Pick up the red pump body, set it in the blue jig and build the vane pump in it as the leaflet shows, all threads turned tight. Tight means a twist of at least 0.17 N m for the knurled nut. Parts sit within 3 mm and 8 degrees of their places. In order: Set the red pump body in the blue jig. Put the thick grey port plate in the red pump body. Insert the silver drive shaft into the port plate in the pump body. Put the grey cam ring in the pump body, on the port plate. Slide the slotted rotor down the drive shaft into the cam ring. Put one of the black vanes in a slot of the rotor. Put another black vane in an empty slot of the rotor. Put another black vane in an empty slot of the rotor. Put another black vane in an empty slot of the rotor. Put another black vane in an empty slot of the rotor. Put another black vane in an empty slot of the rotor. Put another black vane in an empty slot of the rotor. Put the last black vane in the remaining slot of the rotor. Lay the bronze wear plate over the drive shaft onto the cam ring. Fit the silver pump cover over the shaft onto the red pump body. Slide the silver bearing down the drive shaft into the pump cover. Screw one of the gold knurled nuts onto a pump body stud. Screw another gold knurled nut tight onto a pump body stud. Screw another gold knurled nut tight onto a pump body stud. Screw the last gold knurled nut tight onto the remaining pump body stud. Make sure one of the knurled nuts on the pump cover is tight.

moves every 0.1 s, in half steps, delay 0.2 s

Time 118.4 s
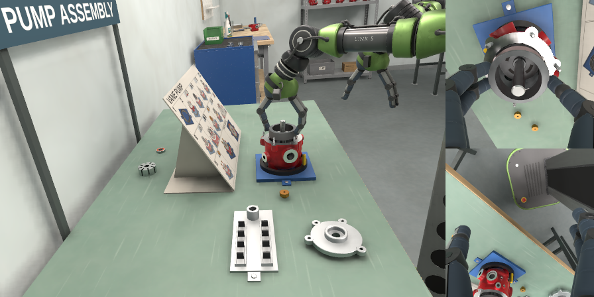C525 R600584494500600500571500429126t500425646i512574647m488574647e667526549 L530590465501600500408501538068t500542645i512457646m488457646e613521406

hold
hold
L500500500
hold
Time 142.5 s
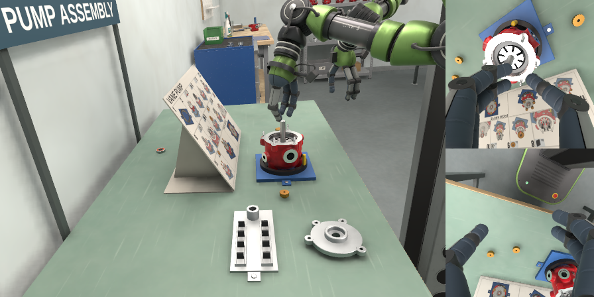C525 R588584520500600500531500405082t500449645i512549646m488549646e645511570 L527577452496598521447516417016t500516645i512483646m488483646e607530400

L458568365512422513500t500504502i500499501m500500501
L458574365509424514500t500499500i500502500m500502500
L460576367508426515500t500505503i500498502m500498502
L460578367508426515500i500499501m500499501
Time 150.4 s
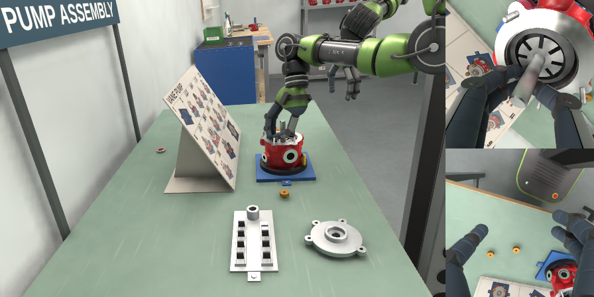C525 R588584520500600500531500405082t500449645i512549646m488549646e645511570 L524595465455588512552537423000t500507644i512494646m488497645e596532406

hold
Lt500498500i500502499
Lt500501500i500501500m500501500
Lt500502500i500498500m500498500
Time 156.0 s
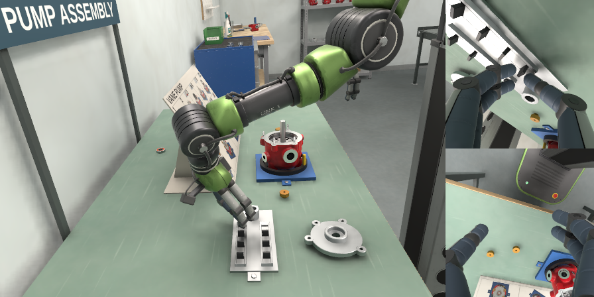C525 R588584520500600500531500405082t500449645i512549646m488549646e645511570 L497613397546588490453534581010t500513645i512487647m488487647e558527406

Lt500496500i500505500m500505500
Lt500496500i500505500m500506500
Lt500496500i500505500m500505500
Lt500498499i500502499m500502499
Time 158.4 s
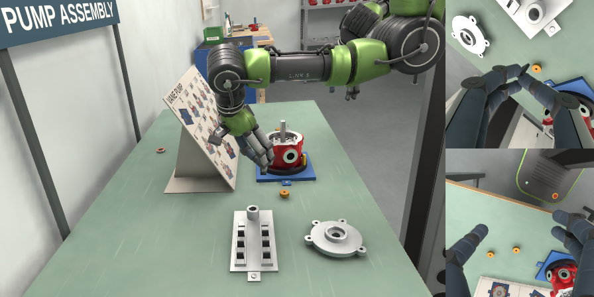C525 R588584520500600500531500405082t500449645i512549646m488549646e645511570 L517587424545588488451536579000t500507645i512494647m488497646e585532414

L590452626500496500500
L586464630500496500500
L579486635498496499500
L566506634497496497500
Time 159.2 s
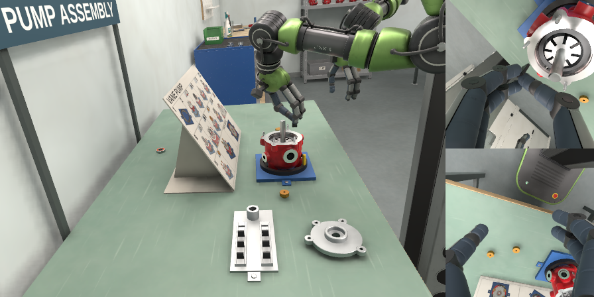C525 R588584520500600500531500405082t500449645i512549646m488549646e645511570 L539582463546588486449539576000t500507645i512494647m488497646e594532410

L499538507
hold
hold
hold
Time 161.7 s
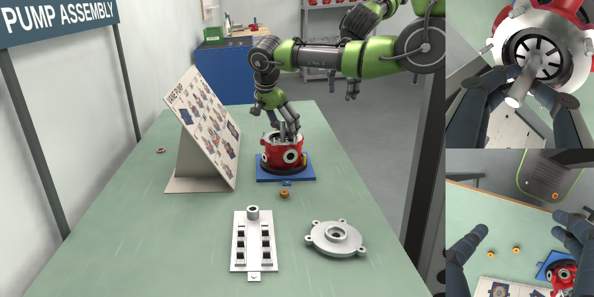C525 R588584520500600500531500405082t500449645i512549646m488549646e645511570 L536595466545588487446539575000t500507645i512494647m488497646e591532412

Lt500498499i500503499m500501500
Lt500499500i500501500m500499500
Lt500502500i500498500m500498500
Lt500503500i500497500m500497500
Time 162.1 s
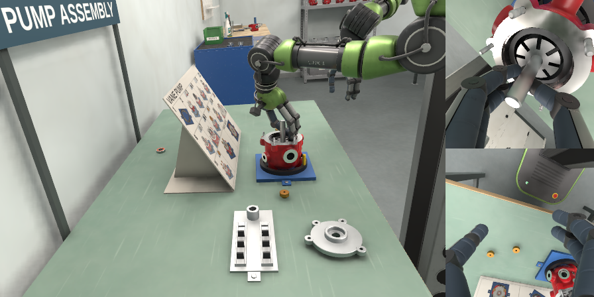C525 R588584520500600500531500405082t500449645i512549646m488549646e645511570 L536595466545588487446539575000t500507645i512493647m488497646e591532412

Lt500504500i500497500m500496500
hold
Lm500497501
Li500499499m500497501
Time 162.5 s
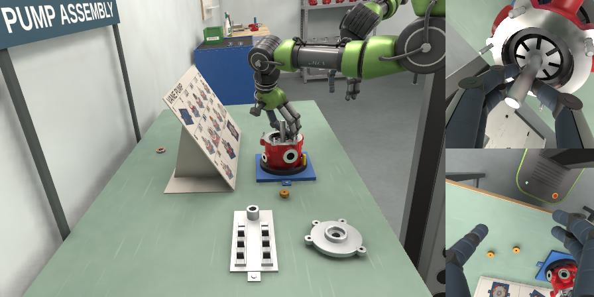C525 R588584520500600500531500405082t500449645i512549646m488549646e645511570 L536595466545588487446539575003t500511645i512490647m488493646e591532412

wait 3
L505478497m500499500
L511456496
L517434496
L519426493500502500500t500503500i500497500m500497500
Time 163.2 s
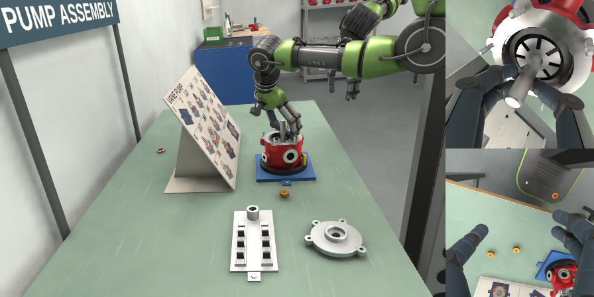C525 R588584520500600500531500405082t500449645i512549646m488549646e645511570 L536593466545588487446539575005t500511645i512489646m488490646e592532412

L522424472504506498500
L520432443508512497500
L499462406508512497500
L477496377505510497500
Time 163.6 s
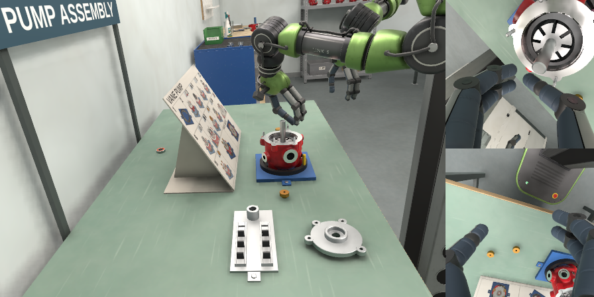C525 R588584520500600500531500405082t500449645i512549646m488549646e645511570 L539581464545588487448538576009t500514645i512487646m488487646e596532409

L456528361503506497500
L445546356
L436556360
L435560361500502500500
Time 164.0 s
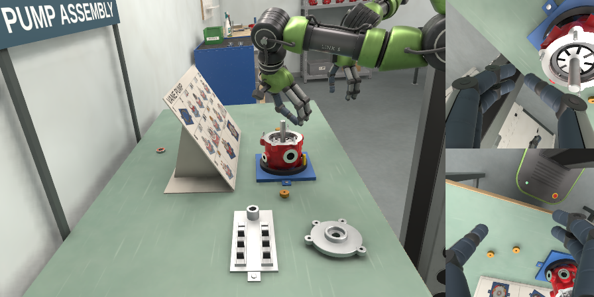C525 R588584520500600500531500405082t500449645i512549646m488549646e645511570 L535582441546588488452535580011t500514645i512486646m488487646e600532411

L434564363500502500500
L434566363500502500500
L432568362
L432566364500500500500
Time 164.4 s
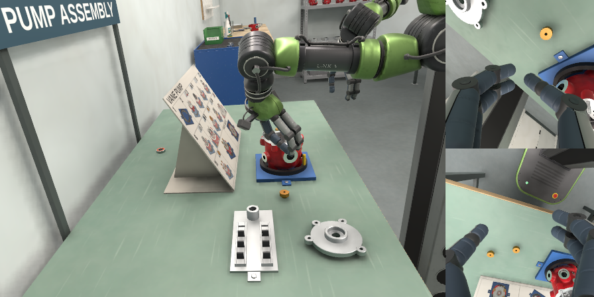C525 R588584520500600500531500405082t500449645i512549646m488549646e645511570 L524592419547588489453535581011t500514645i512486646m488487646e592532414

L436562370
L441558382502500501500
L454546404
L467534429
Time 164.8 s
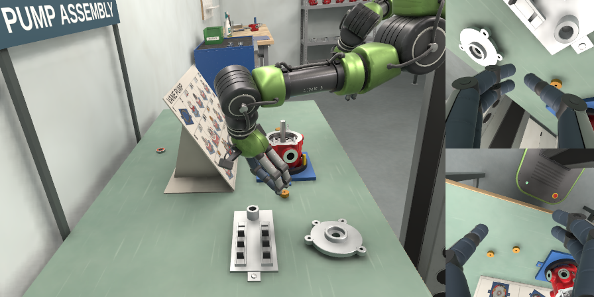C525 R588584520500600500531500405082t500449645i512549646m488549646e645511570 L514601400547588490453535581011t500514645i512486646m488487646e577532411

L481518457
hold
hold
hold
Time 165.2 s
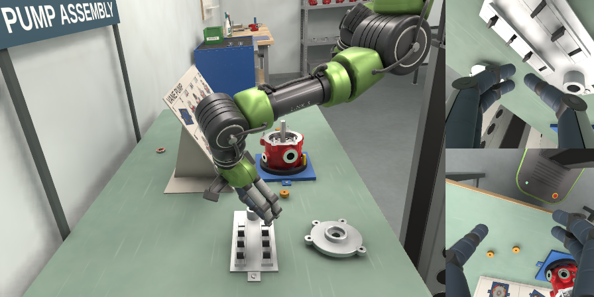C525 R588584519500600500531500405082t500449645i512549646m488549646e645511570 L509607388547588491453534581011t500514645i512486646m488487646e570530407

hold
hold
L502512501
L502524501
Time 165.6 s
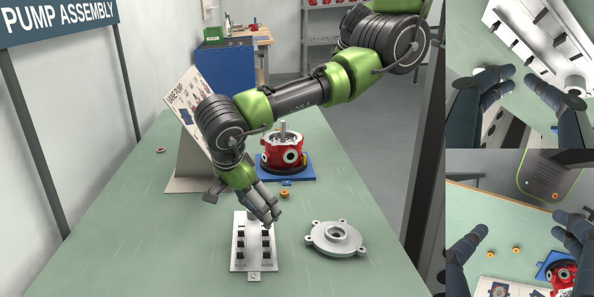C525 R588584520500600500531500405082t500449645i512549646m488549646e645511570 L509607388547588490453534581011t500514645i512486646m488487646e570530407

L502532501
L502532501
hold
L503512500
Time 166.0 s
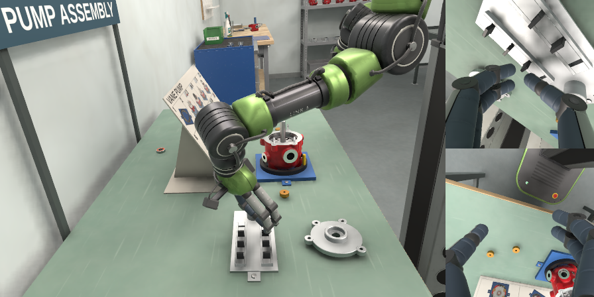C525 R588584519500600500531500405082t500449645i512549646m488549646e645511570 L509612388547588490453534581011t500514645i512486646m488487646e568530407

L503502500
Lt500496500i500504500m500504500
Li500505500m500505500
Lt500496500
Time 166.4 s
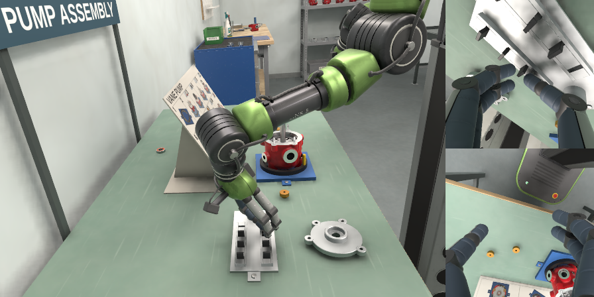C525 R588584520500600500531500405082t500449645i512549646m488549646e645511570 L509613388547588490453534581009t500513645i512487646m488488646e568530406

Lt500495500i500505500m500505500
Li500505500m500505500
Lt500498500i500502500m500502500
Lt500497499i500502499m500502499
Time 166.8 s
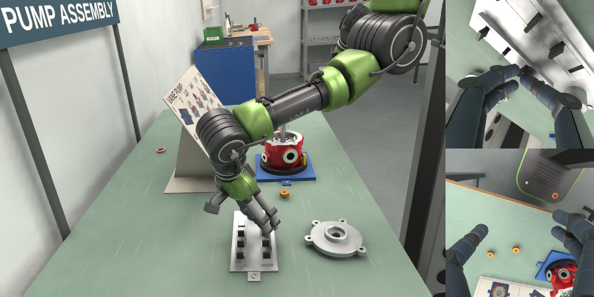C525 R588584519500600500531500405082t500449645i512549646m488549646e645511570 L509613388547588490453534581000t500508646i512492647m488494647e568530406

L500492500t500495497i500504497m500502498
L500486500i500504498
L500480500t500495498i500505498m500503499
L503480500t500496499
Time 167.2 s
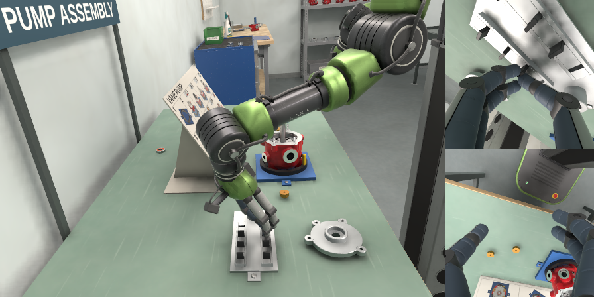C525 R588584520500600500531500405082t500449645i512549646m488549646e645511570 L509612388546588490453534581000t500506644i512493646m488496645e568530407

hold
L503492500
hold
hold
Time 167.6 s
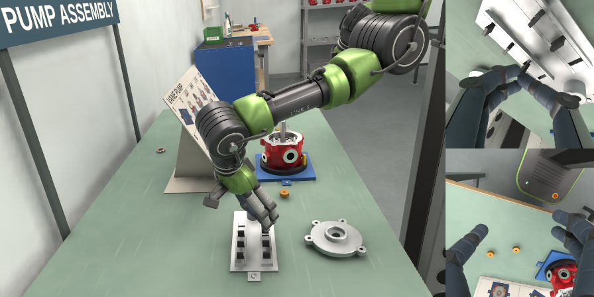C525 R588584520500600500531500405082t500449645i512549646m488549646e645511570 L509610388546588490453534581000t500506645i512493646m488496646e569530407

hold
L508488518499512502500
L516478540499526502500
L528462575497546503500
L537452598496562505500
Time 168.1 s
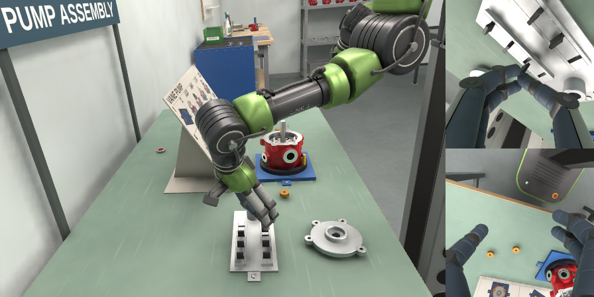C525 R588584519500600500531500405082t500449645i512549646m488549646e645511570 L509608391545588487457534584000t500506645i512493646m488496646e571531408

L547444620495574506500
L552442632496582507500
L554442639496588507500
L555444641496590507500
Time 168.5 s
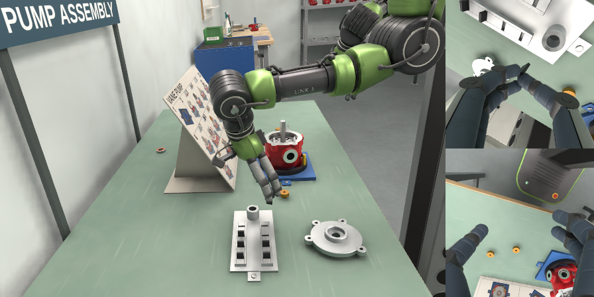C525 R588584520500600500531500405082t500449645i512549646m488549646e645511570 L515600409533589469491536593000t500506645i512493646m488496646e584532414

L558446641499590507500
L558448641499590507500
L556452639501588508500
L553456634501586508500
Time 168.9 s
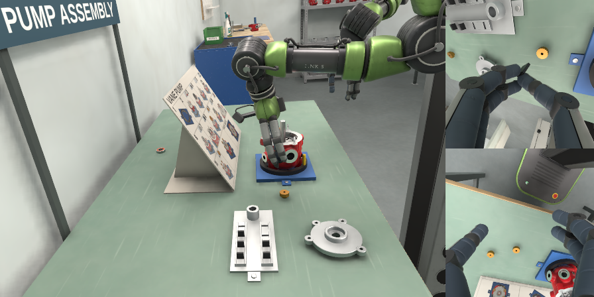C525 R588584520500600500531500405082t500449645i512549646m488549646e645511570 L524590432508589455537539584000t500506645i512493646m488496646e593532412

L545470616499574504500
L533488593498558499500
L517512563495538493500
L507530535492520491500
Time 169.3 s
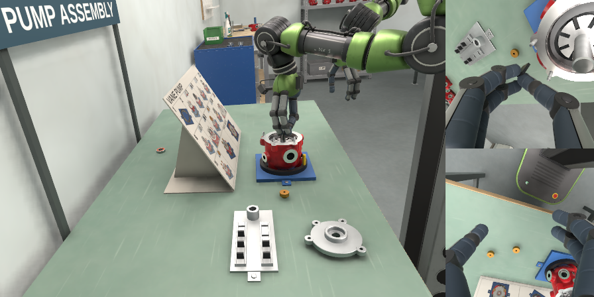C525 R588584520500600500531500405082t500449645i512549646m488549646e645511570 L531585452484588455568542559000t500506645i512493646m488496646e593532411

L500530516494508492500
L499518504497502495500
hold
hold
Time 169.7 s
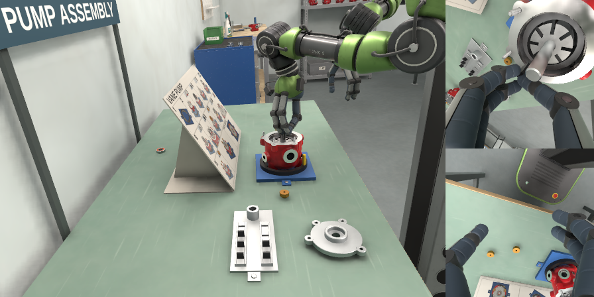C525 R588584520500600500531500405082t500449645i512549646m488549646e645511570 L531589457484587453575541551000t500506645i512493646m488496646e589532414

hold
L502512507
L502522513
L501526514497500500500
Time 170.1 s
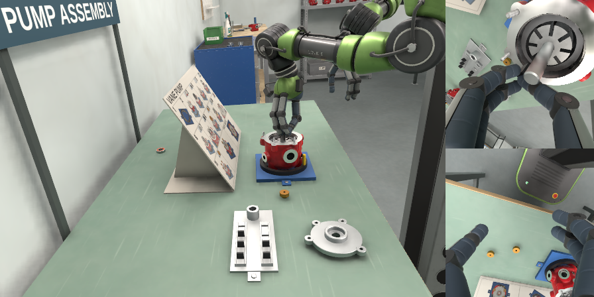C525 R588584520500600500531500405082t500449645i512549646m488549646e645511570 L531589457485587453575541552000t500506645i512493646m488496646e589532414

L502522510
L502518504
L502514501
hold
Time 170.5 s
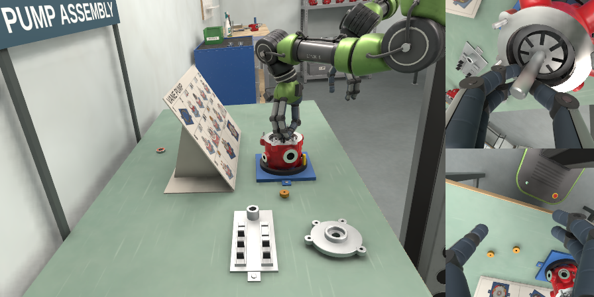C525 R588584520500600500531500405082t500449645i512549646m488549646e645511570 L531594459485586452575542551000t500506645i512493646m488496646e587532416

L501504498
hold
hold
hold
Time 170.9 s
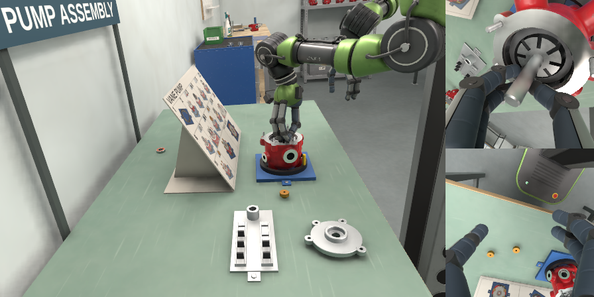C525 R588584520500600500531500405082t500449645i512549646m488549646e645511570 L531595459485587452575541551000t500506645i512493646m488496646e587532416

Lt500498499i500503499m500501500
Lt500500501i500501500m500501500
Lt500502500i500498500m500499500
Lt500503500i500497500m500497500
Li500497500m500496500
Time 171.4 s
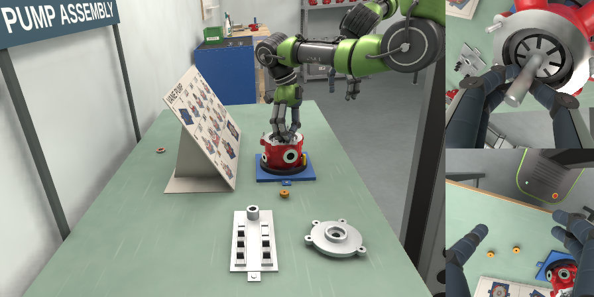C525 R588584520500600500531500405082t500449645i512549646m488549646e645511570 L531595459485587452575541551000t500507646i512492647m488496646e587532416

Lt500503500i500498500
Li500500499m500497500
Lt500502500i500501500
Lm500498501
hold
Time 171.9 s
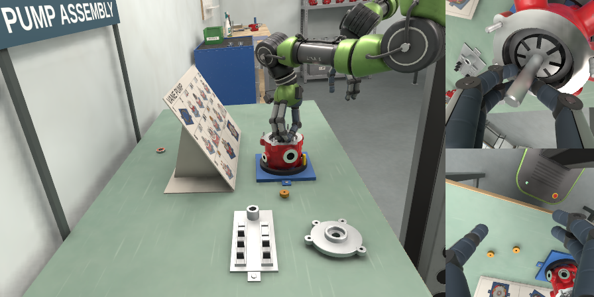C525 R588584520500600500531500405082t500449645i512549646m488549646e645511570 L531595459485587452575541551004t500511645i512490647m488490647e587532416

hold
L500478494i500499500m500499500
L501454487502498501500t500503500i500496500m500497500
L500432479508496507500
L499426470514488512500
L491436450517464514500i500499500
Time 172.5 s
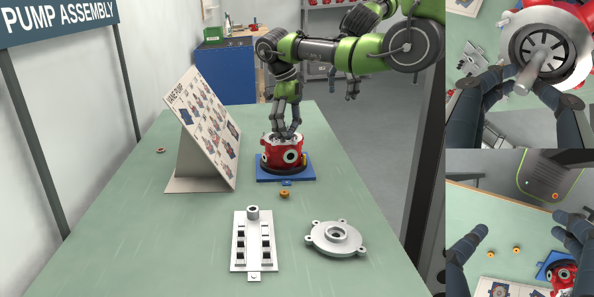C525 R588584520500600500531500405082t500449645i512549646m488549646e645511570 L531589458484587453574542552009t500513645i512487647m488488647e588532414

L479452426518438510500m500499500
L458482399513418503500
L439512381507410495500
L426538369504410490500
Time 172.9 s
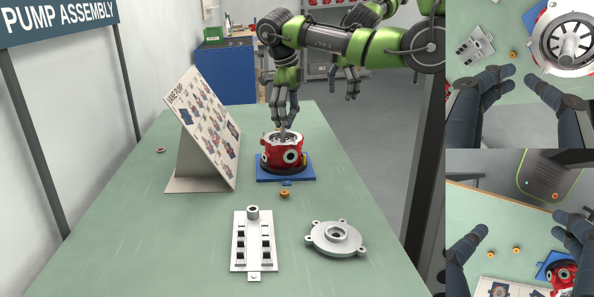C525 R588584520500600500531500405082t500449645i512549646m488549646e645511570 L528580448492591459554539575011t500514645i512486647m488487647e595532410

L420554364501414487500
L419564361502418486500
L419568361501422487500
L421570362501424487500
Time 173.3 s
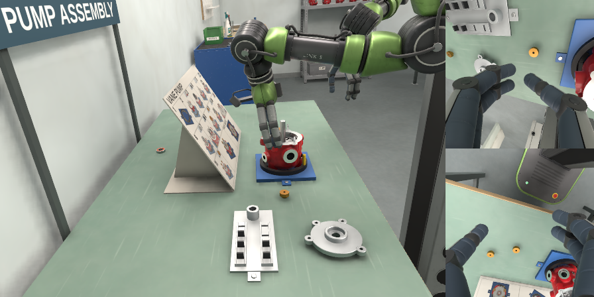C525 R588584520500600500531500405082t500449645i512549646m488549646e645511570 L516588426519591463513535593011t500514645i512486647m488487647e588532414

L422570364502428489500
L427568368504430490500
L432562377502436491500
L446550400501448496500
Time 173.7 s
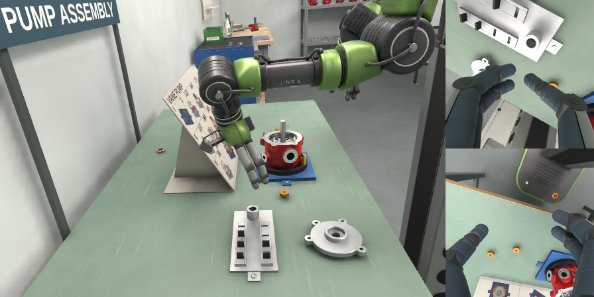C525 R588584520500600500531500405082t500449645i512549646m488549646e645511570 L503601401541589480471533590011t500514645i512486647m488487647e571531411

L462536425500462497500
L480520456500478500500
hold
L500502494
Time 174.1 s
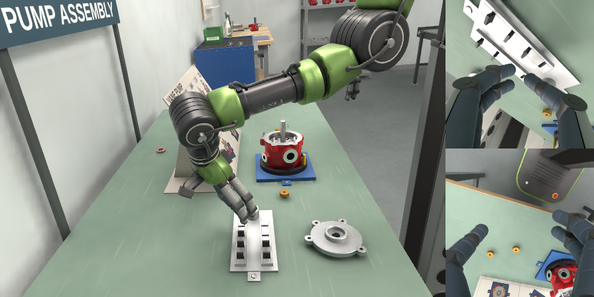C525 R587584519500600500531500405082t500449645i512549646m488549646e645511570 L496607389547588491453534581011t500514645i512486647m488487647e558527405

hold
hold
hold
hold
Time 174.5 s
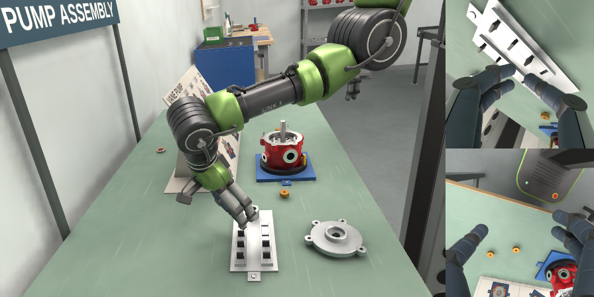C525 R588584520500600500531500405082t500449645i512549646m488549646e645511570 L496607389546588491452534581011t500514645i512486647m488487647e558527404

L500510500
L500522500
L502530501
L502530501
L502522501
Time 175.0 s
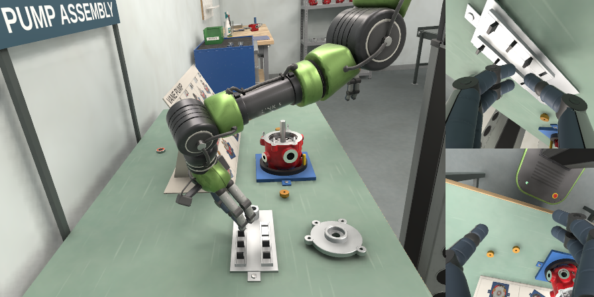C525 R588584519500600500531500405082t500449645i512549646m488549646e645511570 L496609389546588490452534581011t500514645i512486647m488487647e557526404

L501510498500500500500
hold
Lt500496500i500504500m500505500
L503500500i500505500
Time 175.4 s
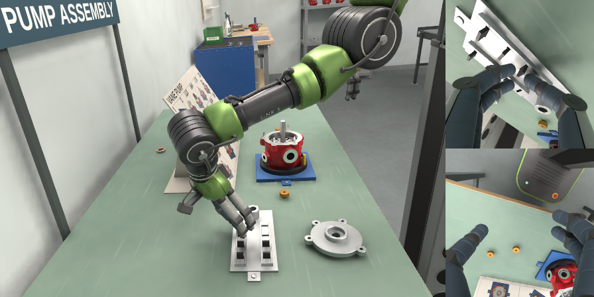C525 R588584519500600500531500405082t500449645i512549646m488549646e645511570 L496613389546588490452534581010t500514645i512486647m488487647e555526403

Lt500496500i500505500m500506500
Lt500496500i500506500m500506500
Lt500496501i500505500
Lt500499500i500501499m500501499
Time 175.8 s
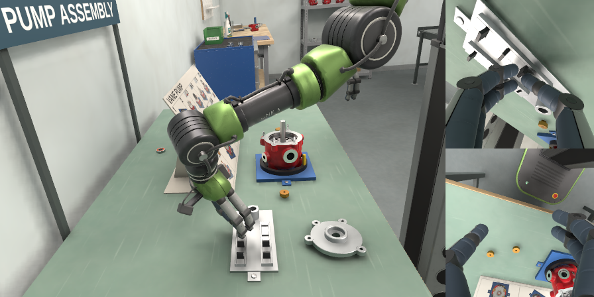C525 R588584520500600500531500405082t500449645i512549646m488549646e645511570 L496613389546588490452534581001t500510645i512491647m488492647e555526403

Lt500497498i500503498m500503498
L503492500t500496497i500504498m500503498
L501486498
L501480498i500505498m500503499
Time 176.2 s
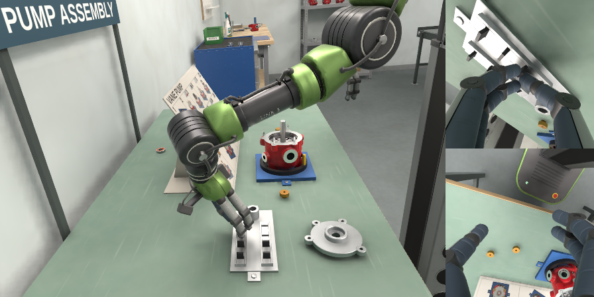C525 R588584520500600500531500405082t500449645i512549646m488549646e645511570 L496613389546588490452534581000t500507645i512493646m488496646e555526404

L501480498
L503484500
hold
hold
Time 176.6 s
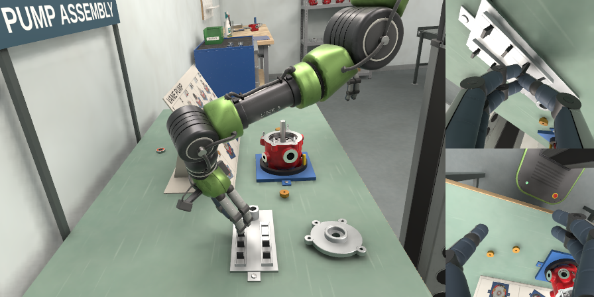C525 R588584519500600500531500405082t500449645i512549646m488549646e645511570 L496610389546588490452534581000t500507644i512494646m488497645e557526404

hold
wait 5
L511488518500506500500
L524476537500512500500
L541460562500520500500
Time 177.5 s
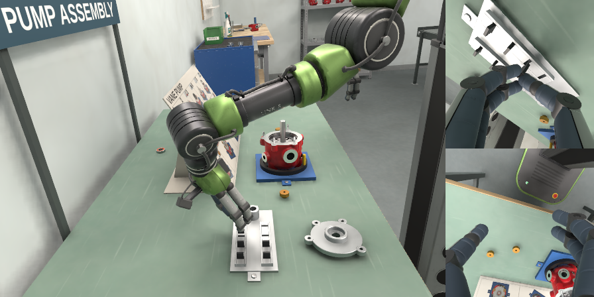C525 R588584519500600500531500405082t500449645i512549646m488549646e645511570 L496609389546588490452534581000t500507644i512494646m488497645e557526404

L555446583500526500500
L567436600500532500500
L573432611500538500500
L578432618498540499500
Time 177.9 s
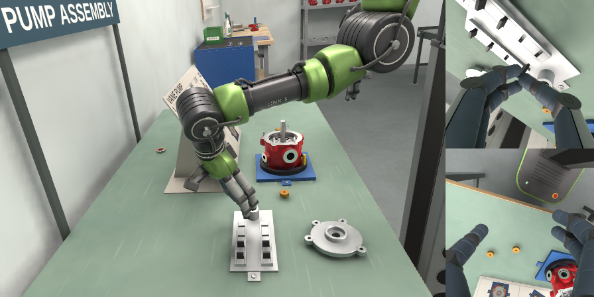C525 R588584519500600500531500405082t500449645i512549646m488549646e645511570 L502603399545588485462534586000t500507644i512494646m488497645e569530410

L579434619500540500500
L582438622500540500500
L581442623501540498500
L581450626501538498500
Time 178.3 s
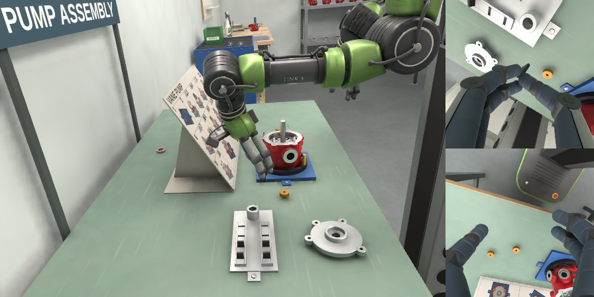C525 R588584520500600500531500405082t500449645i512549646m488549646e645511570 L514592419539588474483535592000t500507644i512494646m488497645e583532414

L581458629501538498500
L580472628500536500500
L574486625498532499500
L560504608498526499500
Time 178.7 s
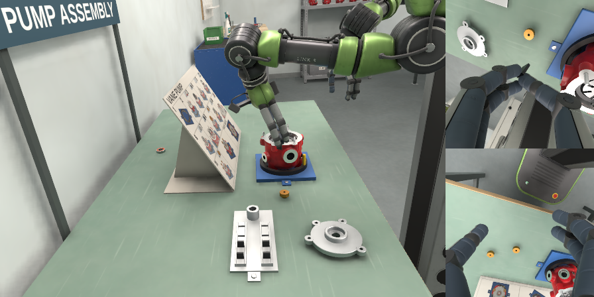C525 R588584520500600500531500405082t500449645i512549646m488549646e645511570 L527583440532588465504535594000t500507644i512494646m488497645e590532413

L541518586500520497500
L522534557501512498500
L508540531
L502532510
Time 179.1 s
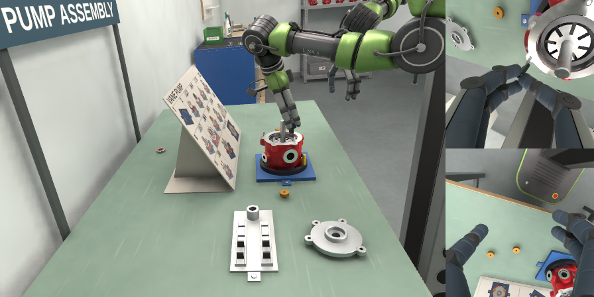C525 R588584520500600500531500405082t500449645i512549646m488549646e645511570 L536584457526587459518537591000t500507644i512494646m488497645e588532414

L502518501
hold
L501502498
hold
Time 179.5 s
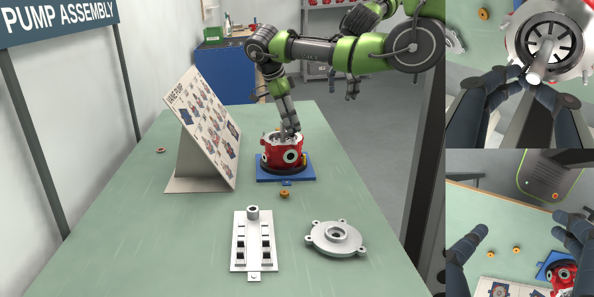C525 R588584520500600500531500405082t500449645i512549646m488549646e645511570 L537589460526588460520536591000t500507644i512494646m488497645e588532415

hold
hold
hold
L500500497
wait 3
L499508502509500508500
L496516502519500514500
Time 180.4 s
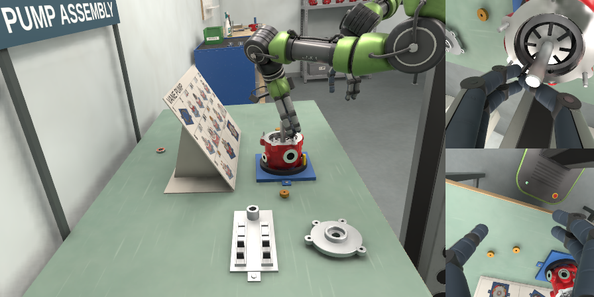C525 R588584520500600500531500405082t500449645i512549646m488549646e645511570 L536589460526588460519536591000t500507644i512494646m488497645e588532415

L496522502524500518500
L497518500521500516500
L500516500514500512500
L500512500
